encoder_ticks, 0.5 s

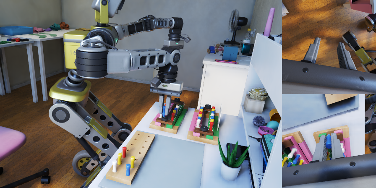R joints 111 86 -111 126 -89 89 -28, 324 -352 94, 0 0 -100, -92 38 0, 11. L joints 105 37 -92 104 104 -94 -168, 418 127 182, 0 0 -100, -83 -56 0, 39. Torso joints 228. Base. Camera 199 -1128 448, 4 94 -35, 100 -2 5
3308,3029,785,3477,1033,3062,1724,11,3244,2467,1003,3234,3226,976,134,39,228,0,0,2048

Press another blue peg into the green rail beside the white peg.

3292,2742,791,3393,1098,2987,1906,0,3245,2467,1004,3233,3228,975,133,39,227,0,0,2048
